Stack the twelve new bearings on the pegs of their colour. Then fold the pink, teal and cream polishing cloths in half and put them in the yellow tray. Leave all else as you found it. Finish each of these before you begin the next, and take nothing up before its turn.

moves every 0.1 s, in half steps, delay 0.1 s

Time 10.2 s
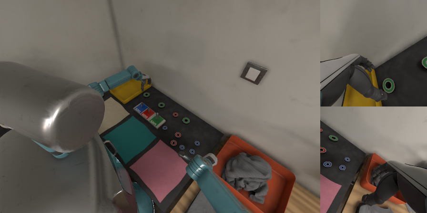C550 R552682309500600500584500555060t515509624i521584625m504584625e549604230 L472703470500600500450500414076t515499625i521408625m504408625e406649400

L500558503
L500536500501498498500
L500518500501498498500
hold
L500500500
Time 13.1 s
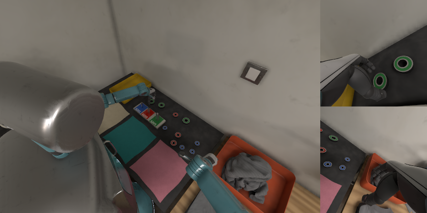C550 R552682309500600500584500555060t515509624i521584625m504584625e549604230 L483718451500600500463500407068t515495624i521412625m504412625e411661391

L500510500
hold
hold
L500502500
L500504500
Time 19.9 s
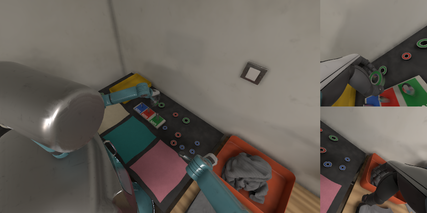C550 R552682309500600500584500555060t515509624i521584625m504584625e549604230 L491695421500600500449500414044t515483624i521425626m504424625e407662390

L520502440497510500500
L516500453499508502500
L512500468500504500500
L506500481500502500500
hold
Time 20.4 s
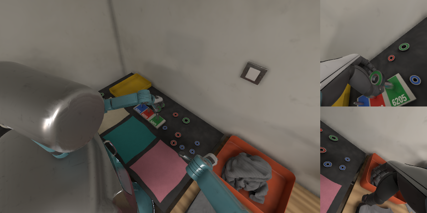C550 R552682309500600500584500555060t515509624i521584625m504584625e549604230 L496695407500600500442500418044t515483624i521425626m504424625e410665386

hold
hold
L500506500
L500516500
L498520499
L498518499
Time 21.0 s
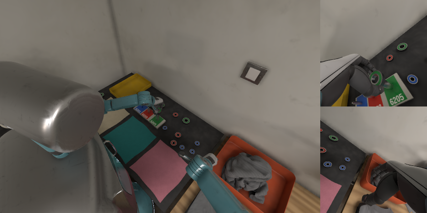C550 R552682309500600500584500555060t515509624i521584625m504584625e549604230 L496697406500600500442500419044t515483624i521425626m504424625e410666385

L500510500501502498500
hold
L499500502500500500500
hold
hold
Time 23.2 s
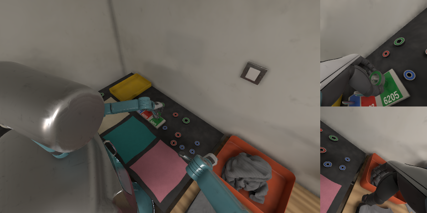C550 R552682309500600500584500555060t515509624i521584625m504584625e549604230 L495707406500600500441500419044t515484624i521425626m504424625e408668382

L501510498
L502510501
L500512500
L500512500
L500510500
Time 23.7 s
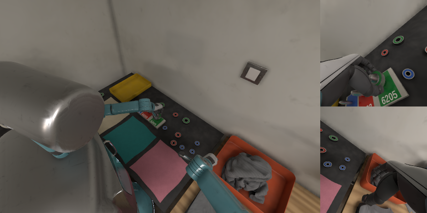C550 R552682309500600500584500555060t515509624i521584625m504584625e549604230 L495710406500600500441500419044t515484624i521425626m504424625e408669382

L500510500
L500510500
L499510502
L499512502
L500512500
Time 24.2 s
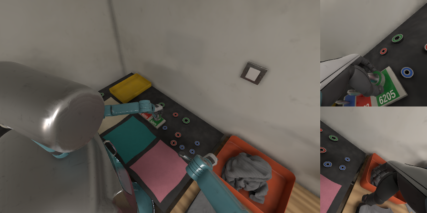C550 R552682309500600500584500555060t515509624i521584625m504584625e549604230 L495713406500600500441500419044t515484624i521425626m504424625e408669381

L501510498
L500510500
L500512500
L500512500
L500508500
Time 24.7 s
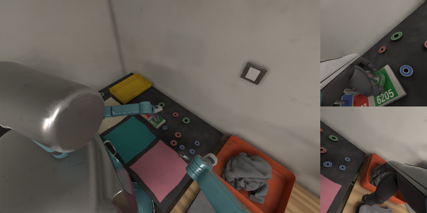C550 R552682309500600500584500555060t515509624i521584625m504584625e549604230 L495716406500600500442500419044t515484624i521425626m504424625e408670380

L500506500
L500504500e499498504
L500504500e499498504
L500502500e499498502
hold
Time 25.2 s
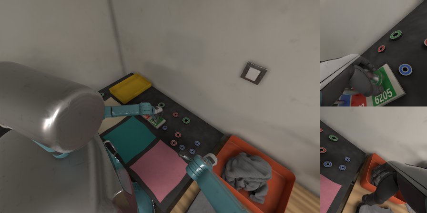C550 R552682309500600500584500555060t515509624i521584625m504584625e549604230 L495718406500600500441500419044t515484624i521425626m504424625e407670380

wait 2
L500500500t501488498i500508498m500504499
Lt501500500i500500501m500501500
Lt500501500i500499500m500499500
Lt500501500i500498500m500498500
Lt500501500i500498500m500497500
Lt500502500i500497500m500497500
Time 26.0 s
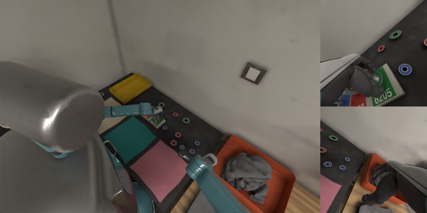C550 R552682309500600500584500555060t515509624i521584625m504584625e549604230 L495718406500600500441500419048t515486624i522423626m504423625e407670380

Lt500508500i500491500m500492500
Lt500506500i500490499
Li500495499
Lt500501500
Lt500499500
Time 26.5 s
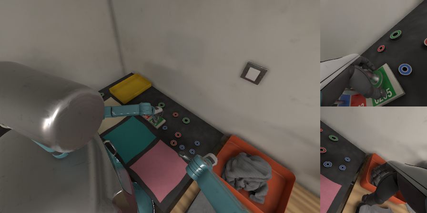C550 R552682309500600500584500555060t515509624i521584625m504584625e549604231 L495718406500600500441500419062t515492624i522415625m504414625e407670380

Lt500499500
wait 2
L500488500
L500472500
L500444500
L500422500
L500412503
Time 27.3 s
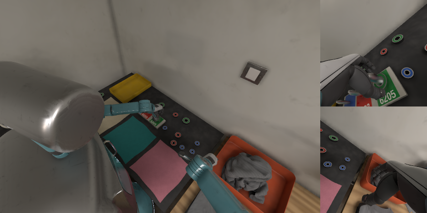C550 R552682309500600500584500555060t515509624i521584625m504584625e549604230 L495710406500600500441500419062t515492624i522415625m504414625e407669381

L502416513500500500500t500502500i500498500m500498500
L507440538500502500500
L512466566
L515492581500504500500
L518508587
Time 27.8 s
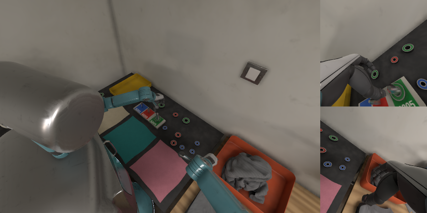C550 R552682309500600500584500555060t515509624i521584625m504584625e549604230 L497694416500600500441500420066t515493624i522413625m504413625e411663388

L517514588500504500500
L516518585
L514532578501504498500
L512550566
L509570542
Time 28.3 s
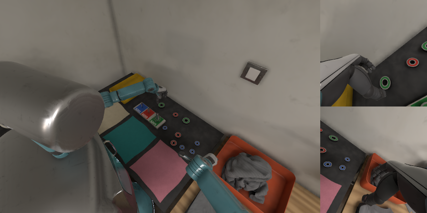C550 R552682309500600500584500555060t515509624i521584625m504584625e549604230 L502700438500600499438500422066t515493624i522413625m504413625e418658392

L504580517
L500566503
L500544500
L501520498
hold
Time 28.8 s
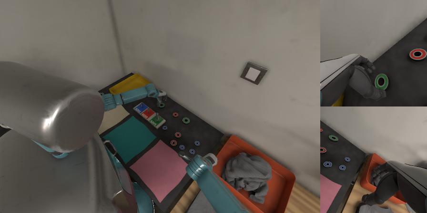C550 R552682309500600500584500555060t515509624i521584625m504584625e549604231 L503715442500600500438500422066t515493624i522413625m504413625e422660390

hold
hold
hold
L500510500
L500518500500500503500
L500524500
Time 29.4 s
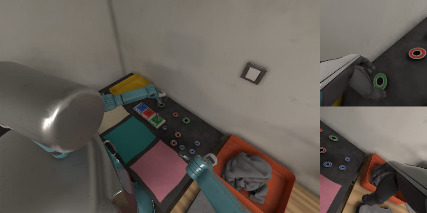C550 R552682309500600500584500555060t515509624i521584625m504584625e549604230 L503717441500600500438500422066t515493624i522413625m504413625e423660389

L499522502
L500520500
L500518500
L500512500
L500508500
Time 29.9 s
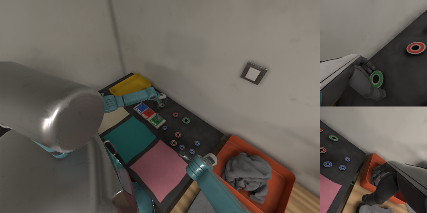C550 R552682309500600500584500555060t515509624i521584625m504584625e549604230 L503722441499600500437500422066t515493624i522413625m504413625e425661388

hold
hold
Lt500497500i500504500m500503500
Lt500492500i500510500m500508500
Lt500488500i500513500m500512500
Lt500489500i500513500m500512500
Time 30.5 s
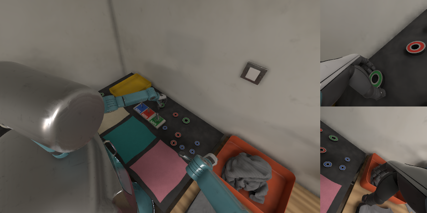C550 R552682309500600500584500555060t515509624i521584625m504584625e549604230 L503723441499600500438500422059t515491624i522417625m504416625e425661388

Lt500490500i500505500m500511500
Lt500498500i499502500m500499500
Lt501489498i499506499m500501499
Lt502481496i499511498m500503498
Lt501480496i499513497m500505498
Lt501478496i499516497m500509498
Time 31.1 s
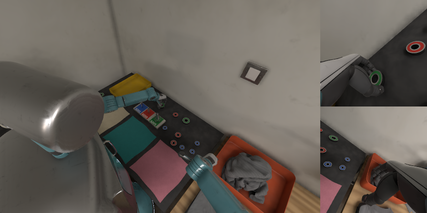C550 R552682309500600500584500555060t515509624i521584625m504584625e549604230 L503723441499600500437500422044t515483624i521424625m504423625e425661388

Lt501479496
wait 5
L500494500
L500484500
L500468500e487492512
L500456500
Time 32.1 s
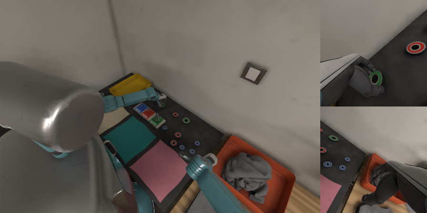C550 R552682309500600500584500555060t515509624i521584625m504584625e549604230 L503722441499600500438500422044t515483624i521425625m503424625e425661388

L500438500
L500426500
L501420496
L499424489
L495436469
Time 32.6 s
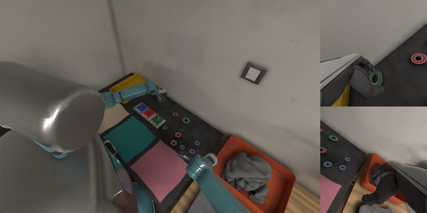C550 R552682309500600500584500555060t515509624i521584625m504584625e549604230 L503705441499600500438500422044t515483624i521425625m503424625e421657392

L489452448500498500500
L486474433
L485490426498496499500
L484498423
L486500422500496500500t500478495i500515497m501507498
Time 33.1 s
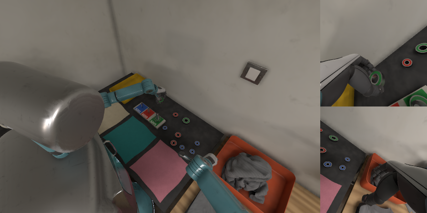C550 R552682309500600500584500555060t515509624i521584625m504584625e549604230 L500694427500600501439501421044t515483624i521425625m503424625e414660391

L486500422499496502500e485516484
L487500426
L490510444500498500500
L493520462
L497522482
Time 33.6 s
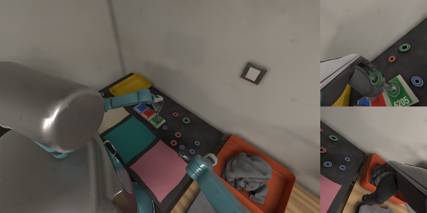C550 R552682309500600500584500555060t515509624i521584625m504584625e549604230 L496696407501600501441501419044t514483624i522425625m504424625e409665386

L500516494
L501510498499500502500
hold
Lt503478496
L499498502
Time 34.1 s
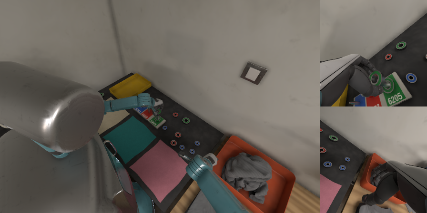C550 R552682309500600500584500555060t515509624i521584625m504584625e549604230 L496699406500600500441500419044t514483624i522425625m504424625e409666385

hold
hold
hold
L500502500
L500504500
L501506498
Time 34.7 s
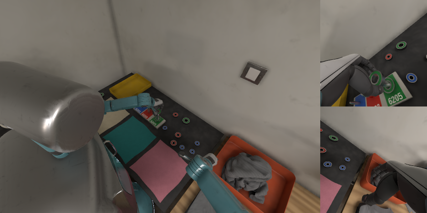C550 R552682309500600500584500555060t515509624i521584625m504584625e549604230 L495699406500600500441500419044t515483624i522425625m504424625e409666385

L501508498
L500510500
L500510500
L500510500
L498510499
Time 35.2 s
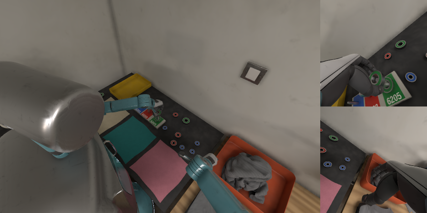C550 R552682309500600500584500555060t515509624i521584625m504584625e549604230 L496702406500600500441500419044t515483624i522425625m504424625e409666384

L498510499
L500510500
L502510501
L500510500
L500510500
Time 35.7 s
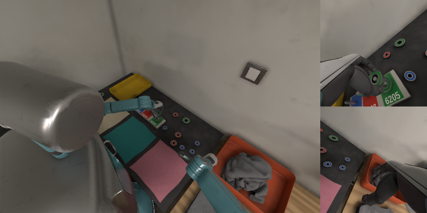C550 R552682309500600500584500555060t515509624i521584625m504584625e549604230 L495704406500600500441500419044t515483624i522425625m504424625e408667384

L500510500
L500510500
L500510500
L500510500
L501510498
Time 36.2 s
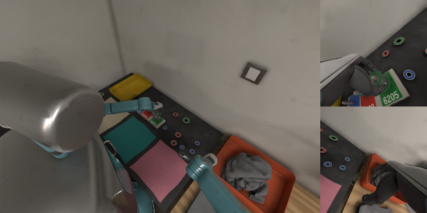C550 R552682309500600500584500555060t515509624i521584625m504584625e549604230 L495707406500600500441500419044t515483624i522425625m504424625e408668383

L501510498
L500510500t503478496
L500510500
L500510500
L500510500
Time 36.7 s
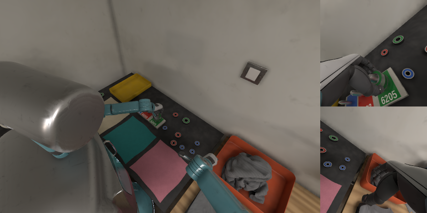C550 R552682309500600500584500555060t515509624i521584625m504584625e549604230 L496710406500600500441500419044t515483624i522425625m504424625e408668382

L500510500
L500510500
L500510500
L500510500
L500508500
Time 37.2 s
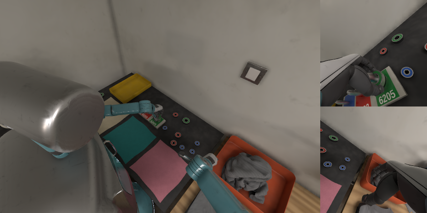C550 R552682309500600500584500555060t515509624i521584625m504584625e549604230 L496713406500600500441500419044t515483624i522425625m504424625e408669381

hold
L498502499
L498502499
L500502500
hold
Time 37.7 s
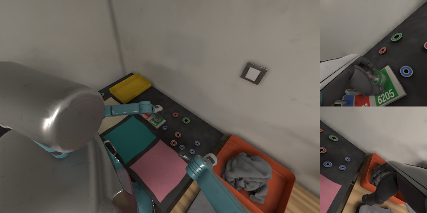C550 R552682309500600500584500555060t515509624i521584625m504584625e549604230 L495715406500600500441500419044t516483624i522425625m504424625e408669381

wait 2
Lt501489499i499508499m500504500
Lt500501500i500501500m500501500
Li500499500m500499500
Lt500501500i500498500m500498500
Lt500501500i500498500m500497500
Lt500502500i500497500m500497500
Lt500507500i500492500m500492500
Lt500506500m500494500
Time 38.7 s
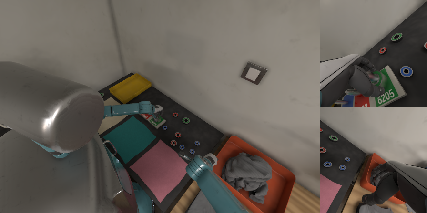C550 R552682309500600500584500555060t515509624i521584625m504584625e549604230 L496715406500600500441500419051t515487625i522421626m504420625e408669381

Lt500504500
Lt500501500i499498500
hold
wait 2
L500488500
L500472500
